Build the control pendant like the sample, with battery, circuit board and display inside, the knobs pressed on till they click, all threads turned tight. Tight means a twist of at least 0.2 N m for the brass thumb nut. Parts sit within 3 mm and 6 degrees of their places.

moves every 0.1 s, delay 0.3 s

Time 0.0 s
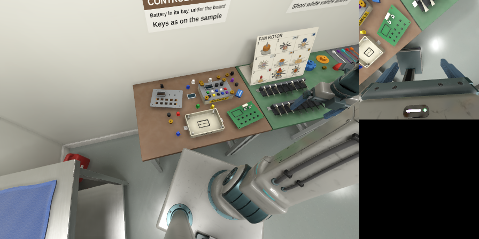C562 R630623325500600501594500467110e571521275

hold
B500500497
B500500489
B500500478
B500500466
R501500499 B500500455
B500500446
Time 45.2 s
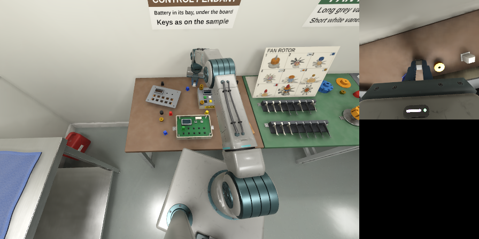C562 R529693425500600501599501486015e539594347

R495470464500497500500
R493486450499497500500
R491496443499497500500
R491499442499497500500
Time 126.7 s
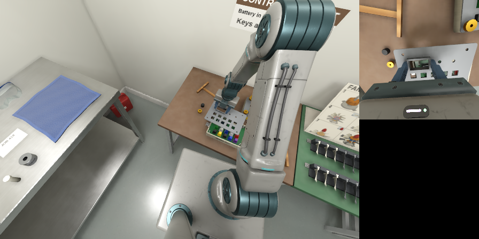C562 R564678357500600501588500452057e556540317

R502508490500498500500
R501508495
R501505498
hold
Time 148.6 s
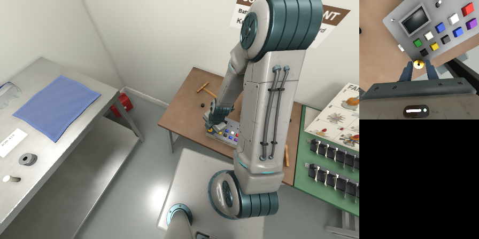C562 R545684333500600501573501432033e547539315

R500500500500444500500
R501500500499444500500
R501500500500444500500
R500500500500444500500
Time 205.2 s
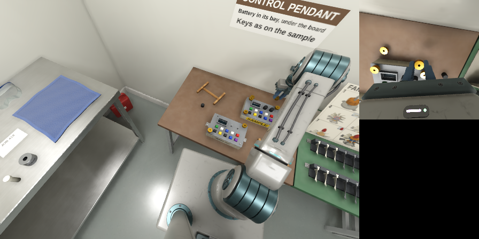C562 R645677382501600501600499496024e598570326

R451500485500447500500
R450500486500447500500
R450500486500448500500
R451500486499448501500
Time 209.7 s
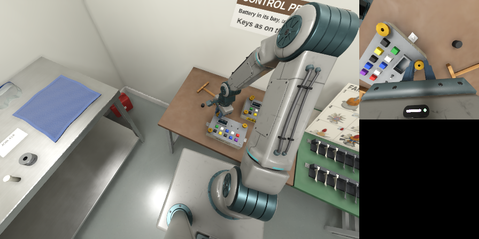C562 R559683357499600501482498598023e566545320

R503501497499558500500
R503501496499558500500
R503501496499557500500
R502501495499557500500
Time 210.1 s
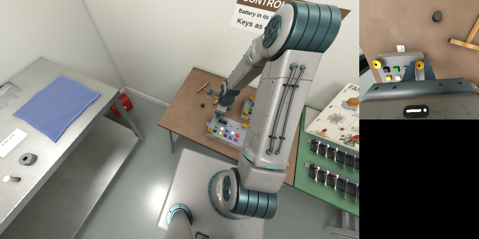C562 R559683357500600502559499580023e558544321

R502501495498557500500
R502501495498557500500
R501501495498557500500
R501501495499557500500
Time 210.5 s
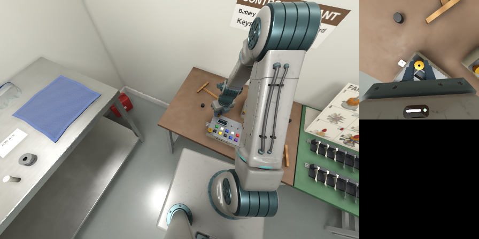C562 R560683358500600503599500511023e550545321

R501501495499557500500e474506502
R500501496499557500500
R500501496499557500500
R500501496499556500500
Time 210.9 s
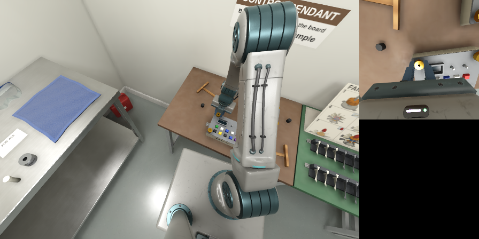C562 R560683357500600502576501435023e541546322

R500501497500556500500
R500501497500557500500
R500501497500557501500
R499501498500557501500
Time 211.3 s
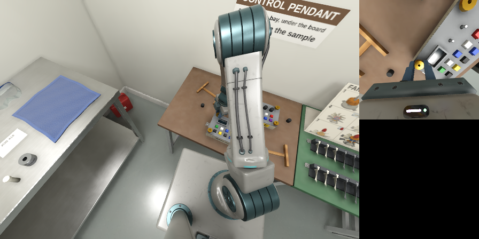C562 R560683357500600501504501400023e531549323

R500501498500557500500
R500501499500557500500e473514501
R500501499500557500500
R500501499500557500500
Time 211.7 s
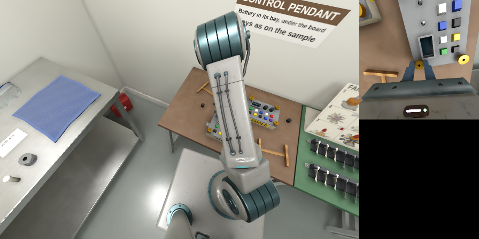C562 R560684357500600501430501429023e522553323

R500501499500553500500
R501501500500534500500
hold
hold
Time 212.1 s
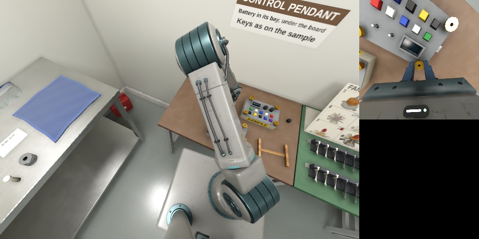C562 R559684357500600501400500503023e513558323

hold
R500500500500500500500
hold
hold
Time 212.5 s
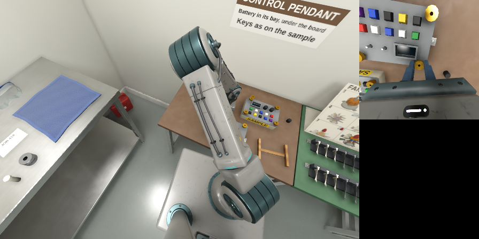C562 R559684357500600501403500523023e512559323

hold
R501500500500477500510
R502501500500454500500
R501501499499444500500
R500500499499443500500
R499499500500443500500e518489499
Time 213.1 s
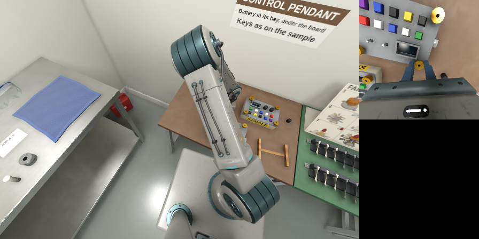C562 R560684357500600501400500492033e516557324

R501500500500443500500
R500500500500443500500
R500500500500444500500
R501500499499444500500
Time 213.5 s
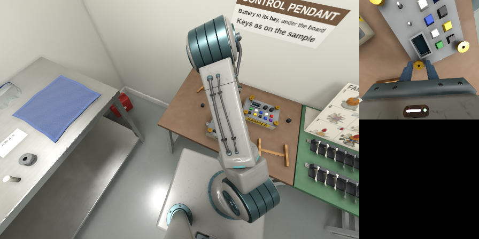C562 R560684357500600501438501421033e524552324

R500500499499444500500
R500500500500443500500
R500499500500443500500
R500500500499444500500
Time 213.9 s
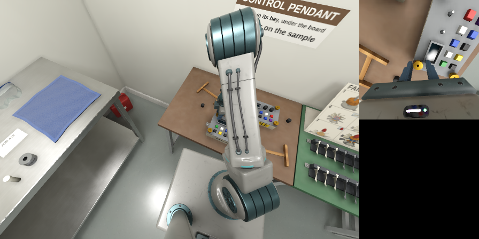C562 R560684357500600501515500401033e534548323

R500500500499444500500
R500500500500444500500
R501500500500444501500e518497499
R500500500499444500500
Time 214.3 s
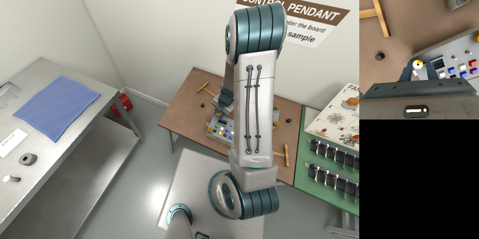C562 R560684357501600501583500444033e543546323

R500500500499444500500
R500500500500444500500
R501499500500444500500
R500500500500443500500
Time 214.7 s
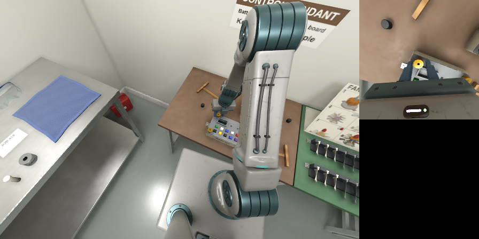C562 R560684357500600500597500523033e550545322

R500500500500444500500
R500500500500444500500
R500500500500444500500
R500500500499444500500
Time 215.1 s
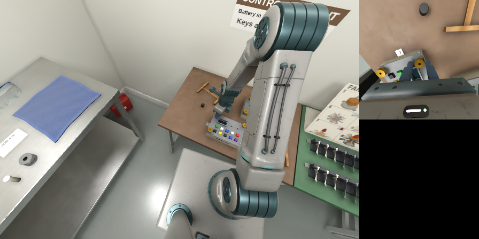C562 R560684357500600501550499587033e559545321

R500500500499444500500
R501500500500444500500
R500500500500444501500
R500500499500444500500
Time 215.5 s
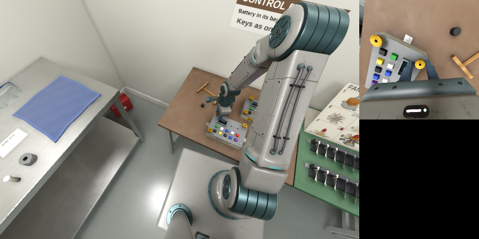C562 R560684357500600500470500596033e567545321

R500500500500444500500e519504497
R500500500500444500500
R500500500500447500500
R501500500500466500500
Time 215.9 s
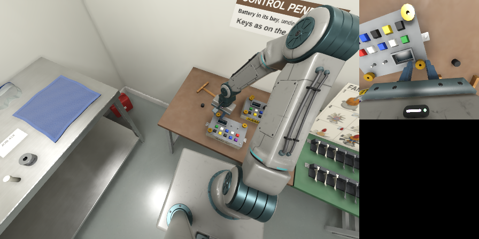C562 R560684357500600501410500544033e576547319

hold
hold
hold
R500500499500523500486
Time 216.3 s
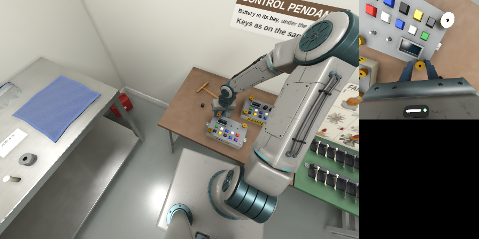C562 R560684357500600501400501494033e582549319

R500500499500546500500
R502500500500556500500
R502500500500557500500
R502499500500558500494
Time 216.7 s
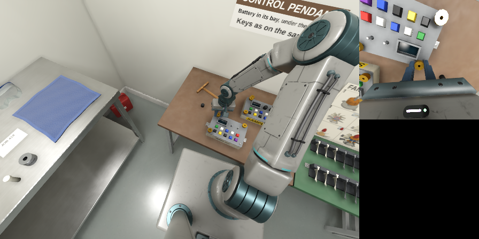C562 R560684357500600501403500525024e578548319

R503499500500558499500e475495503
R503499499500558499500
R504499499500558499500
R504499498499558499500
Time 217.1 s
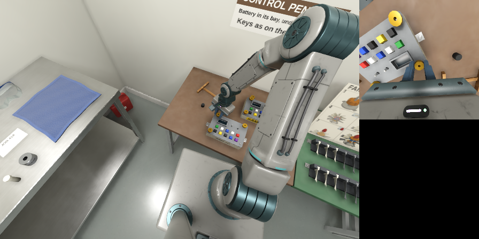C562 R559684357499600501452499588024e570546320

R504499498499557499500
R504499497499557499500
R504499496499558500500
R504499496499558500500
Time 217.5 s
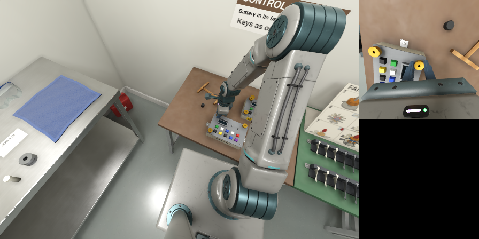C562 R559684357500600501532499595023e562545321

R503499495499558499500e476500501
R503499495499558499500e474501502
R502499495499557500500e476502502
R502499495498557500500e478502502
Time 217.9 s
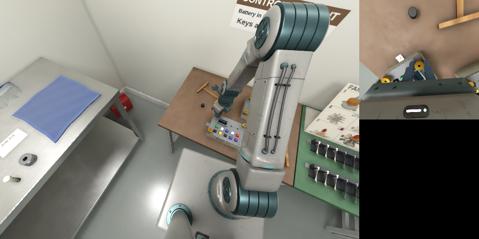C562 R559684358499600502591500541024e554545321

R502499495498558500500e478503501
R501499495499558500500e477504501
R500499495499557500500
R500499495499557500500
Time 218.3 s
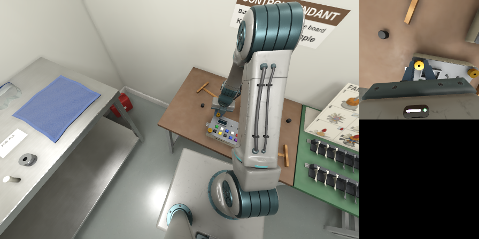C562 R560684358500600502592501461023e546546322

R499499496499557500500
R499499496500557501500
R499499496500557501500
R499499497500557501500
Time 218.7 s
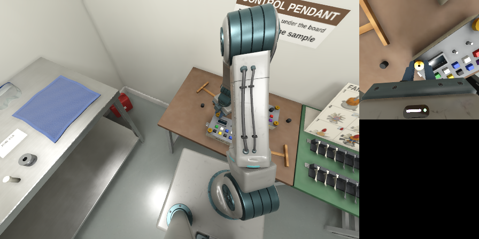C562 R560684357501600501535501406023e536548323

R498499497500557500500
R498499498500558500500
R499499498500558500500e473513500
R499499499500557500500
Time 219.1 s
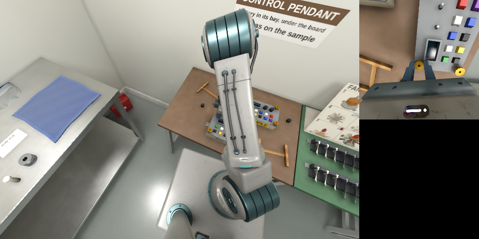C562 R560684357500600501455501411023e527551323

R499499499500557500500
R500499500500557500500
R500499500501553500500
R500499500501534500500
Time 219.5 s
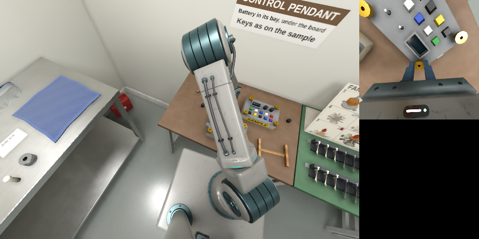C562 R559684357500600501404500472023e517556323

R501499500500514500500
hold
hold
R501499500500477500510e504496499
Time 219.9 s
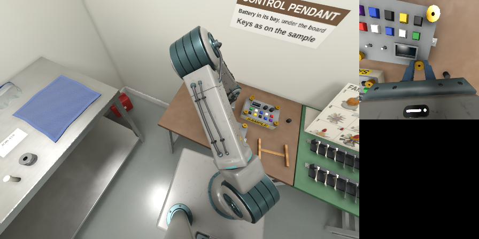C562 R559684357500600501403500523023e513559324

R501499500500454500500
R500499499500443500500
R500500499500443500500
R500500500500444500500
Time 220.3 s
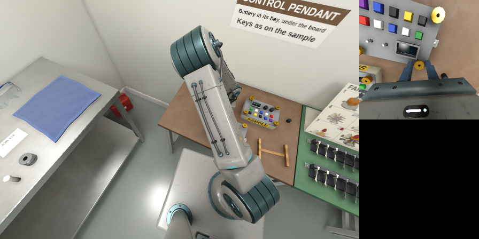C562 R560684357500600501400500492033e515557324

R501500500500444500500e518491500
R501500500499443500500
R500500500499443500500
R500500500500443500500
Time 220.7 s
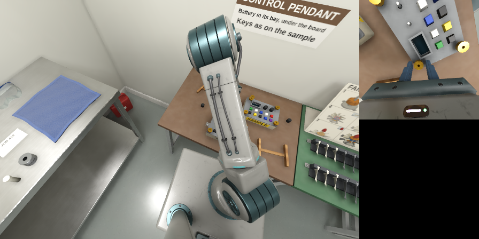C562 R560684357500600501438501422033e524552323

R500500500500444500500
R500500500500444500500
R500500500500444500500
R501499499499443500500
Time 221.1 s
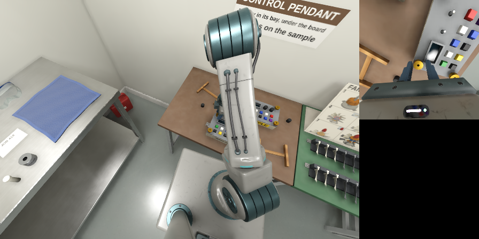C562 R560684357500600501515501401033e533548323

R500499499499443500500
R500500501500444500500
R500500500500444500500
R500500500499444500500
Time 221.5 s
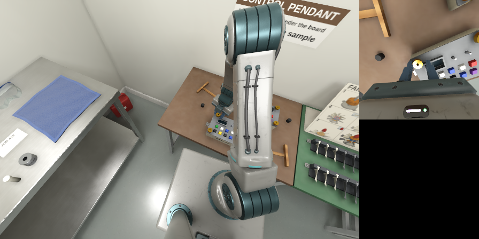C562 R560684357500600501583500444033e542546322

R500500500499444500500
R500500500500444500500
R501500500500444500500
R500500500500444500500
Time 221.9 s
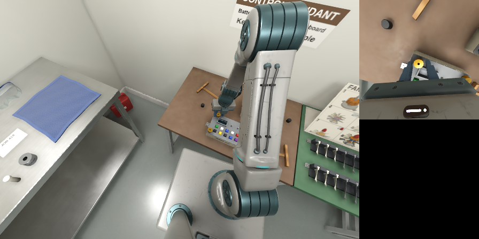C562 R560684357500600501597499523033e551545322

R500500500500444500500e516500499
R500500500499444500500
R500499499499444500500
R500500500500444500500
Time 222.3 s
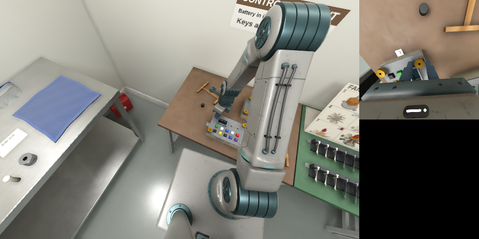C562 R560684357500600501550499587033e559545321

R501500500500444501500
R500500500500444500500
R501500500500444500500
R500500499500444500500e519504497
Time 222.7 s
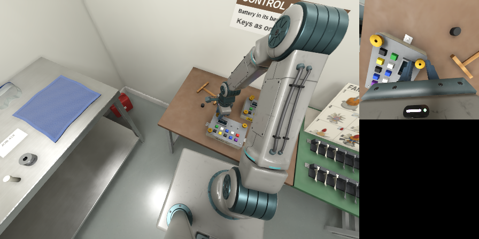C562 R560684357500600501470499596033e567545321

R500500500500444500500
R500500500500444500500
R500500500500447500500
R501500500500466500500
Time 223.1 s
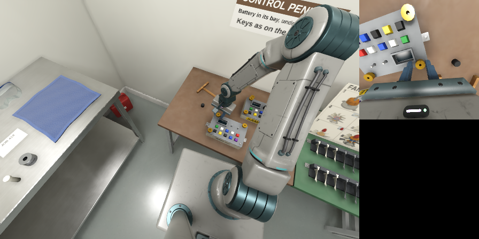C562 R560684357500600501410500544033e575547319

hold
hold
hold
R500500500500523500486
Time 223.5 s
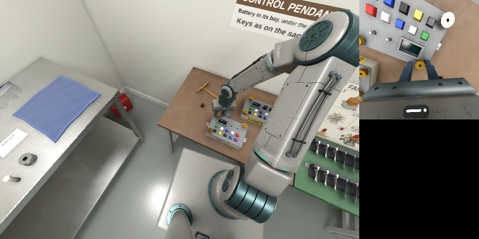C562 R560684357500600501400501494033e581548318

R499500500500546500500
R499499500500556500500e476493503
R502499500500557500500
R502499499500557500500
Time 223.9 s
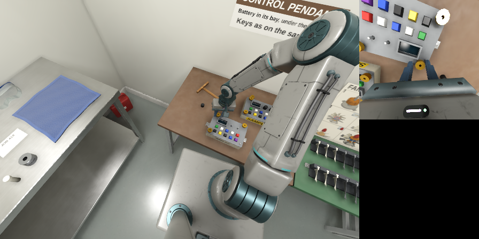C562 R560684357500600501403500525024e578547319

R503499499500557500494
R503499499500557500500
R503499499500557499500
R503500498499557499500
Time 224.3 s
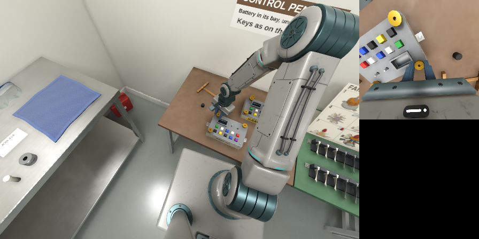C562 R559684357499600501453499588024e569546320

R503500498499557499500
R503500497499557499500e477499502
R503500497499557499500
R503500496499557500500
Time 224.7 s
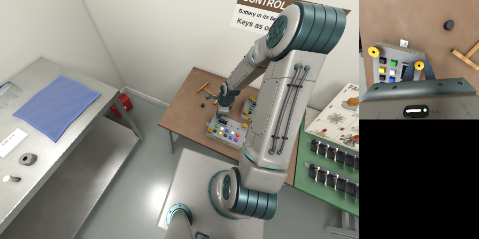C562 R559684357499600501532499595023e562545321

R503500496499557500500
R503500496499557500500
R502500495499557500500
R502500495499557500500
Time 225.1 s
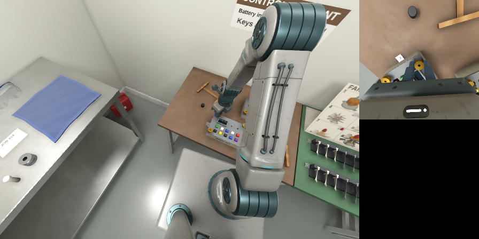C562 R559684358499600502591500541024e554545321

R501500495499557500500e474503502
R501500495498557500500
R501500495498557500500
R500500496499557500500
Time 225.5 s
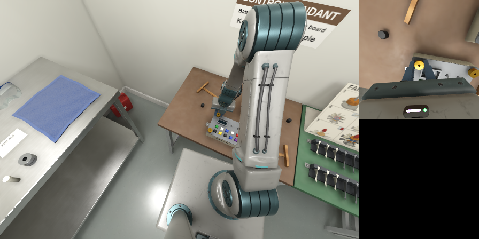C562 R560684358500600502592501461023e545545322

R500500496499557500500
R499500496500557500500
R499500497500557500500
R499500497500557501500
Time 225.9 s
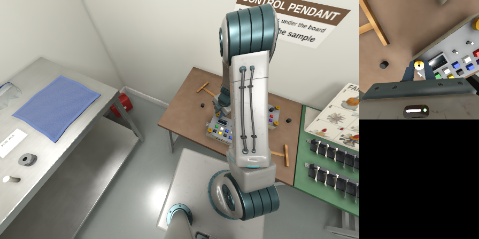C562 R560684357500600501534501406023e535548323

R499500497500556501500
R499500498500556500500
R499500498500557500500
R499500499500557500500e474514500
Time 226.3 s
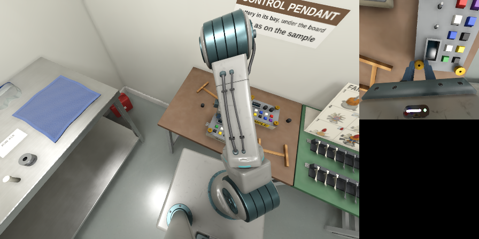C562 R560684357500600501455501411023e526551323

R499500499500557500500
R500500499500557500500
R500500499500553500500
R500500499500534500500
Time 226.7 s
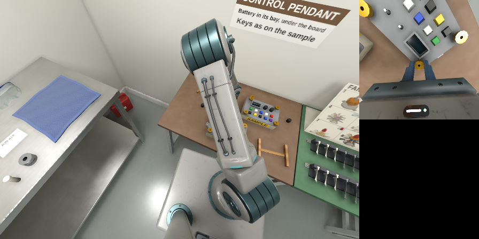C562 R559684357500600501404500473023e516556324

hold
hold
hold
R501500499500477500510
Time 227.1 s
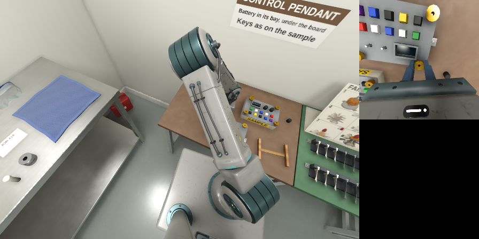C562 R559684357500600501403500523023e512559324

R501500500500454500500e513491500
R501500500500444500500
R500500500500444500500
R500499500500443500500
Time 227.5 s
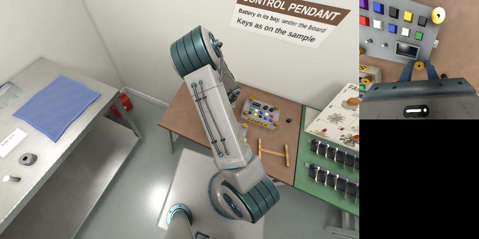C562 R559684357500600501400500492033e515557324

R501499500499443500500
R500500500499443500500e519491500
R500500500500444500500
R500500500500444500500
